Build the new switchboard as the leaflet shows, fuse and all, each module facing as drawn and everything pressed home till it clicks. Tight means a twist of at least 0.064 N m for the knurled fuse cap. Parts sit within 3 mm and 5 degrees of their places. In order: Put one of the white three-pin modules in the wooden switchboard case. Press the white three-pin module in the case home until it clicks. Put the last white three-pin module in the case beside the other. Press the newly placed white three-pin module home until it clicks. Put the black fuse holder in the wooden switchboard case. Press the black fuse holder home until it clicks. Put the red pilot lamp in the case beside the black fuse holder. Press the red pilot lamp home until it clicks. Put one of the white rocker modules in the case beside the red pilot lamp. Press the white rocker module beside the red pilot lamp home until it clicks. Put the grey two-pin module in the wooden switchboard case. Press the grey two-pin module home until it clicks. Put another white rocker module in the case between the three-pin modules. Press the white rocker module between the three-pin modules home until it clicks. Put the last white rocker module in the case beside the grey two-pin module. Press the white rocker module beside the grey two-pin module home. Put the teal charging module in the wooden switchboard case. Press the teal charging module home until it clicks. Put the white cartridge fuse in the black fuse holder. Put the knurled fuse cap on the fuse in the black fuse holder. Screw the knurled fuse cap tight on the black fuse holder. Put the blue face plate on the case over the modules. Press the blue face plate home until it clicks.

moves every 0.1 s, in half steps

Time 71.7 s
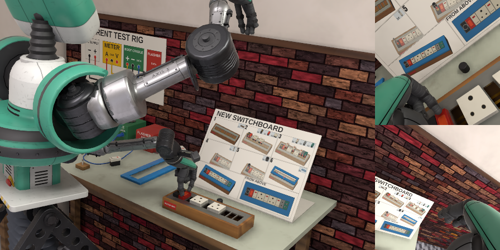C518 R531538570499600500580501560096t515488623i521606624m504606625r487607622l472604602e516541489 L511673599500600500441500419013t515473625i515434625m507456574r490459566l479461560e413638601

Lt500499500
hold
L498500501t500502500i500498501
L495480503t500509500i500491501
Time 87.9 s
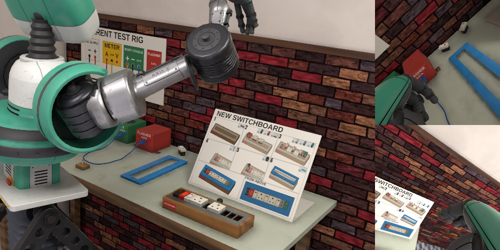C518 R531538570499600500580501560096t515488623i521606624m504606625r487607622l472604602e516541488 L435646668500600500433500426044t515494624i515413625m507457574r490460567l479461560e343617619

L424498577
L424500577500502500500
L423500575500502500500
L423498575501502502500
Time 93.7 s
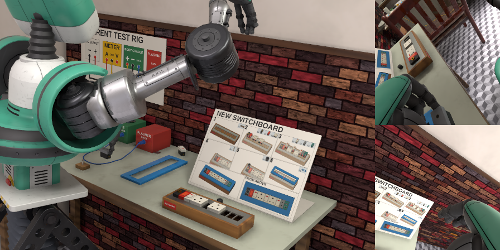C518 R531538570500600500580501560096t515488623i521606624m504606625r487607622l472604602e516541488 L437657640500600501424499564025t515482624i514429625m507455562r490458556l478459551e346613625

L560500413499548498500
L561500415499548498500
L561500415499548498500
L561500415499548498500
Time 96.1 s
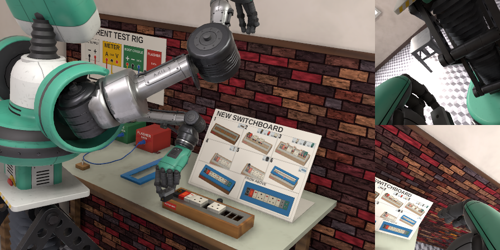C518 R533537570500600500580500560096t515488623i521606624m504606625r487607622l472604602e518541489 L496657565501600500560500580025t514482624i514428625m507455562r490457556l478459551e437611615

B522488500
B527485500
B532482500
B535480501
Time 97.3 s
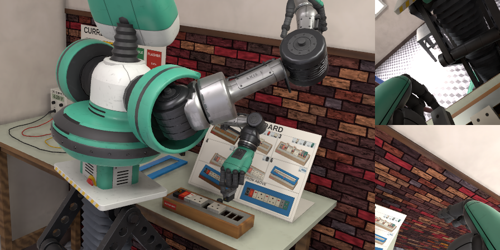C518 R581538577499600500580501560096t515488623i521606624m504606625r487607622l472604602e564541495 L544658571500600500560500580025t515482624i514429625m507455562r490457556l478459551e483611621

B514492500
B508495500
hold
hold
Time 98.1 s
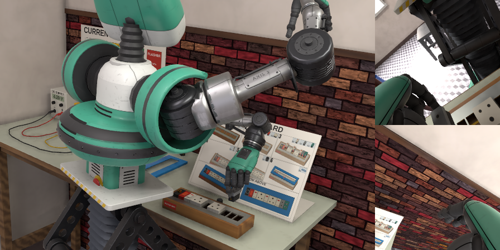C518 R584538577500600500580501560096t515488623i521606624m504606625r487607622l472604602e568541496 L546657572500600500560500580025t515482624i514429625m507455562r490457556l478459551e488611622

hold
hold
L497504499
L498526496
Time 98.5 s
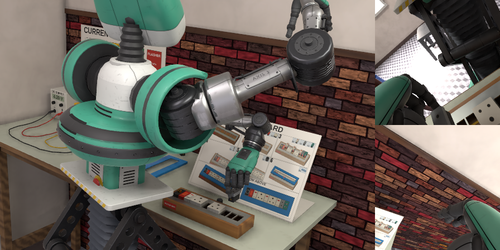C518 R584538577500600500580501560096t515488623i521606624m504606625r487607622l472604602e568541496 L546658571501600500560500580025t515482624i514429625m507455562r490457556l478459551e488611622

L500548496
L500538496t500480496
hold
hold
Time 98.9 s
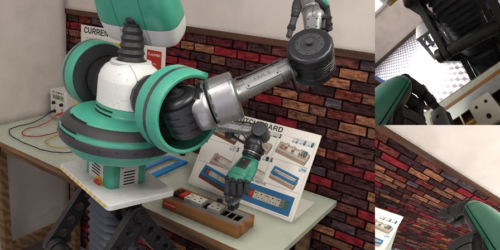C518 R584538577499600500580501560096t515488623i521606624m504606625r487607622l472604602e568541496 L546665571500600500560500580025t514482624i514428625m507455562r490457556l478459551e488613620

hold
hold
L500500500
L499502503501500502500
L498506505502498504500
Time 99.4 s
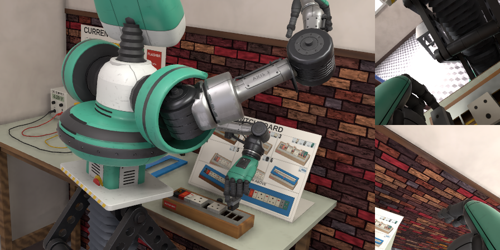C518 R584538577499600500580501560096t515488623i521606624m504606625r487607622l472604602e568541496 L546665571500600500560500580025t514482624i514428625m507455562r490457556l478459551e488613620

L498508505
L499508503
L500508500
L500510500
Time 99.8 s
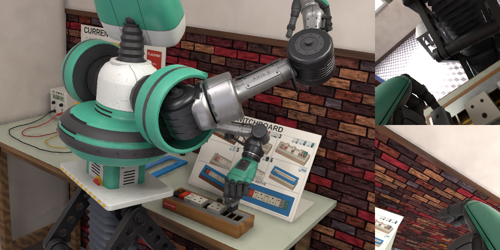C518 R584538577499600500580501560096t515488623i521606624m504606625r487607622l472604602e568541496 L546666572499600500559500581025t514482624i514428625m507455562r490457556l478459551e488614620

L500510500t503480496
L499510498
L499510498
L500510500
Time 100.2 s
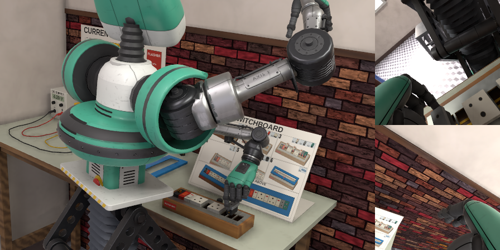C518 R584538577499600500580501560096t515488623i521606624m504606625r487607622l472604602e568541496 L546669572499600500559500581025t515482624i514429625m507455562r490457556l478459551e487615619

L500510500
L500510500
L500508500
L498508501
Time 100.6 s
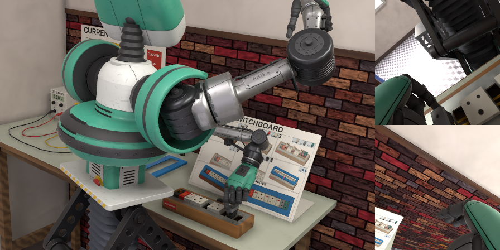C518 R584538577499600500580501560096t515488623i521606624m504606625r487607622l472604602e568541496 L546671572499600500559501581025t515482624i514429625m507455562r490457556l478459551e487615618

L498510501
L500510500
L500510500
L500510500
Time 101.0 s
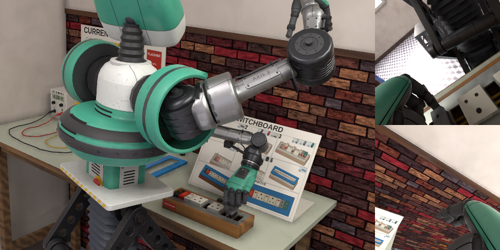C518 R584538577499600500580501560096t515488623i521606624m504606625r487607622l472604602e568541496 L546673572499600500559500581025t515482624i514428625m507455562r490457556l478459551e487616618

L500510500
L500510500
hold
hold
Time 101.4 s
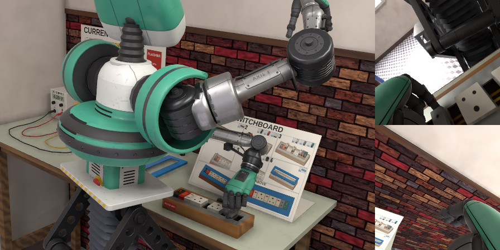C518 R584538577499600500580501560096t515488623i521606624m504606625r487607622l472604602e568541496 L546676572499600500559500581025t515482624i514428625m507455562r490457556l478459551e487616617

hold
L500500500t501489498i502510498
Lt500499500i500501500
L500498500t500501500i500499500
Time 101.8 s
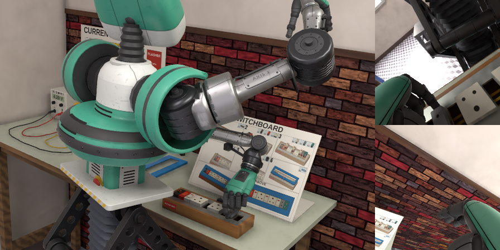C518 R584538577499600500580501560096t515488623i521606624m504606625r487607622l472604602e568541496 L546676572499600500559500581026t515483624i515427625m507455562r490457556l478459551e487616617

L498492501t500502500i500499500
L498486501t500502500i500499500
L500480500t500502500i500498500
L499480498t500504500i500494500m500501504r500502502l500501502
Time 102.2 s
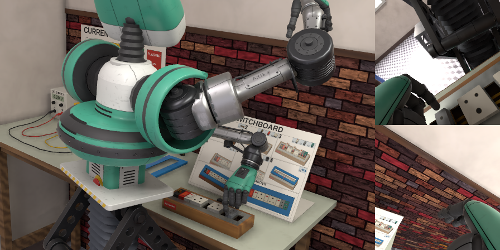C518 R584538577499600500580501560096t515488623i521606624m504606625r487607622l472604602e568541496 L546673572499600500559500581029t515485624i515426625m507455562r490457556l478459551e487616618

L499484498t500503500m500501506r500501504l500501503
L500490500t500501500m500500506r500503505l501503504
Lm499500506r500501506l501501505
Lm499500505
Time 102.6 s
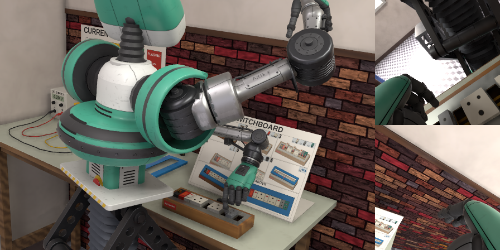C518 R584538577499600500580501560096t515488623i521606624m504606625r487607622l472604602e568541496 L546671572499600500559500581034t515487624i515420625m506456571r490460563l479461557e487615619

Lm500501504r500499503l500500503
Lt500497500i500503500m500500503r500500503l500500502
L500500500t500491500i500508500
Lt500488500i500512500m500500501
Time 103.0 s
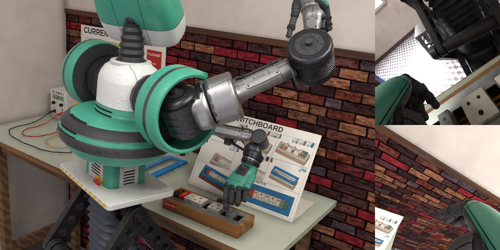C518 R584538577499600500580501560096t515488623i521606624m504606625r487607622l472604602e568541496 L546671572499600500559500581029t515484624i515423625m506456574r490460566l479461559e487615618

L500502500t500489500i500510500
L501502502t501496499i501505499m500500499r500500499
L501502502501500497500t501500500i500502500m499500500
Lt500500499i500501500m500500501
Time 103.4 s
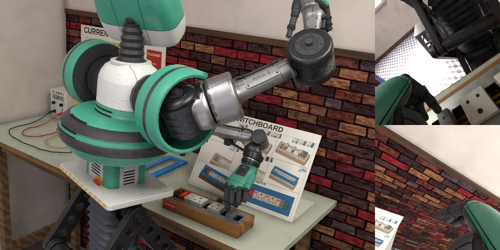C518 R584538577499600500580501560096t515488623i521606624m504606625r487607622l472604602e568541496 L546671572500600501559499581016t515475624i515432625m506457574r490460566l479461559e487615619

L498504501t500492499i501508499m500500499r500500499l500500499
L498510501t500499500i500501500m501500500r500500501l501500500
L500512500t500499500i500502500r500500501
L500510500t500502501i499497501m500500501l500500501
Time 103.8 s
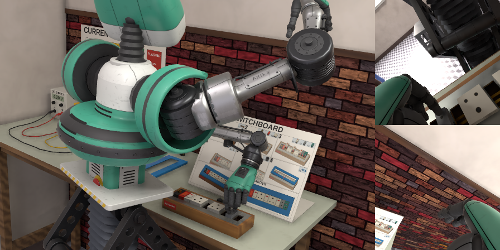C518 R584538577500600500580501560096t515488623i521606624m504606625r487607622l472604602e568541496 L546673572500600501559499581010t515472624i516436625m507457574r490460566l479461559e487616618

L500512500i500498500
L500516500t500497499i500503499m499500499r500500499l500500499
L500522500t500493499i500506499m500500497r500500497l500500497
L500524500i500505499l501500497
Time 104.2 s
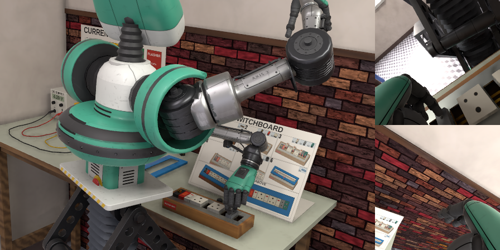C518 R583537577500600500580500560096t515488623i521606624m504606625r487607622l472604602e568541496 L546673572500600501559499581010t516472624i516438624m506457572r490460564l479461558e487616618

L503500501t500490498i501508498m500500497r500500497l501500497
Li501506498m500500497r500500497
Lm500500497l500500498
L497500499m500500497r500500497l500500498
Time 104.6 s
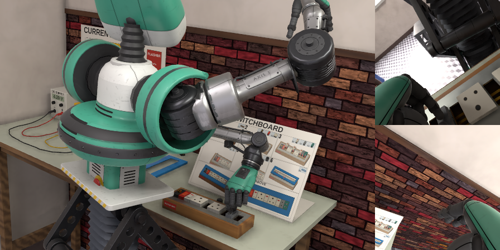C518 R584538577499600500580501560096t515488623i521606624m504606625r487607622l472604602e568541496 L547673572500600501559499581000t516463622i517444622m506456569r491460561l479461555e487616618

Lm500500497l500500498
Lm500500497r500500497l500499498
L500492500t499512503i498488503m500500503r499498505l500500506
L500468504498496501500t499518503i498482503
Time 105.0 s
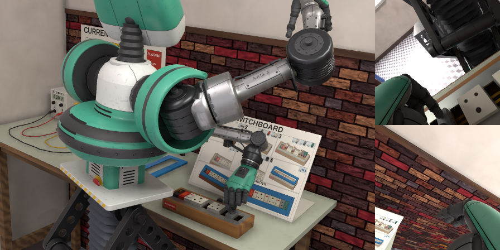C518 R584538577500600500580501560096t515488623i521606624m504606625r487607622l472604602e568541496 L546673572500600501559499581001t516465623i516441623m507457567r490460560l479460554e487616618

L494448514498488501500t500521502i499479502r500500506
L482452535501472502500t500519500i500482500m500500502
L471470554502454504500t500515500i500486500m500500504r500501501
L465486566500446504500
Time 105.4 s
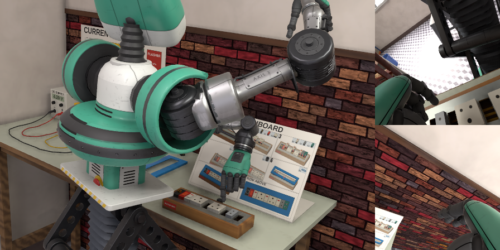C518 R584538577499600500580501560096t515488623i521606624m504606625r487607622l472604602e568541496 L542663581498600501537500593040t515491625i515415625m507457573r490460566l479461560e479616627

L466496567500444504500
L468500567502444504500
L467500565502444504500
L465500566500444504500e414492543
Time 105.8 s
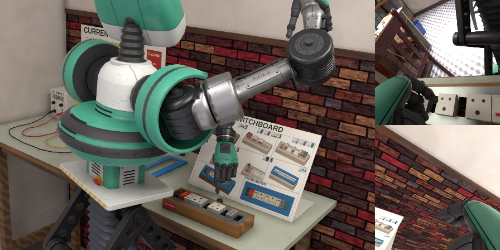C518 R584538577499600500580501560096t515488623i521606624m504606625r487607622l472604602e568541496 L535663593496600500501500600043t515494625i515413625m507456574r490460566l479461560e460618638

L466500567498444505500
L468498567498446505500
L467500565500446504500
L465500566500444504500
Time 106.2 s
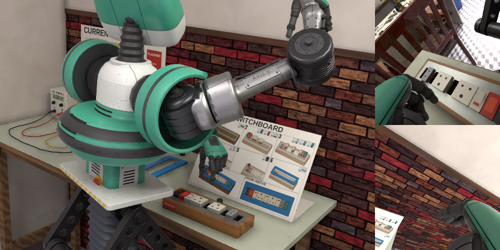C518 R584538577499600500580501560096t515488623i521606624m504606625r487607622l472604602e568541496 L527663609493600496455500589044t515494625i515413625m507456574r490460566l479461560e442615644

L465500566497444504500
L468500567497444504500
L468500567497446504500
L466500567497446504500
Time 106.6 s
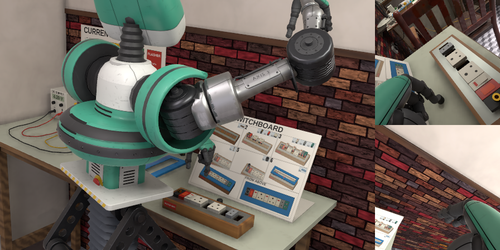C518 R584538577499600500580501560096t515488623i521606624m504606625r487607622l472604602e568541496 L520663621493599492426500567044t515494625i515413625m507456574r490460566l479461560e424609647

L466500567497444504500
L467500565498444501500
L467500565498444501500
L465500566496444502500
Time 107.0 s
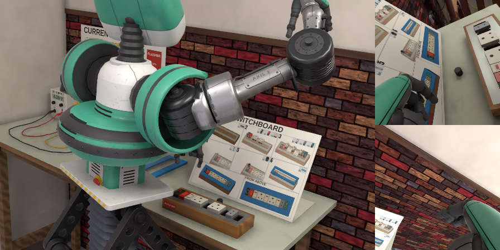C518 R584538577499600500580501560096t515488623i521606624m504606625r487607622l472604602e568541496 L512663636496599487405500531044t515494625i515413625m507456574r490460566l479461560e410598647

L465498566496446502500
L465500566496446500500
L466500567497444499500
L466500567497444499500
